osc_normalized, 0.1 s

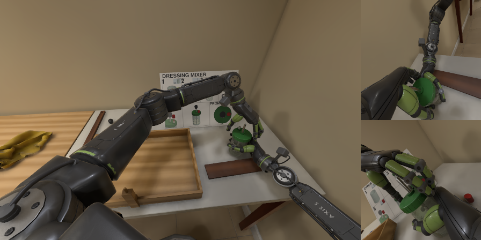R 554 17 57, 0 98 -22, 100 0 2, 37, tips 16 18 123, 21 80 127, 4 60 125, -13 70 121, -28 78 109. L 554 -7 119, -5 0 -100, 4 100 0, 92, tips 15 5 124, 22 -102 125, 4 -101 125, -13 -97 122, -28 -97 106. Base. Head 28 41. Camera 98 39 524, 67 36 -66, 47 -88 0

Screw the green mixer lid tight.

[0.000, 0.000, 0.000, 0.000, 0.000, 0.000, 0.54, 0.000, 0.000, 0.000, 0.000, 0.000, 0.000, 0.000, 0.000, 0.000, 0.000, 0.000, 0.000, 0.000, 0.000, 0.000, -0.003, -0.002, 0.001, 0.018, 0.001, 0.272, -0.78, 0.000, -0.008, 0.002, 0.000, 0.000, 0.000, 0.000, 0.000, 0.000, 0.000, 0.000, 0.000, 0.000, 0.000, 0.000, 0.000, 0.000, 0.000, 0.000, 0.000]
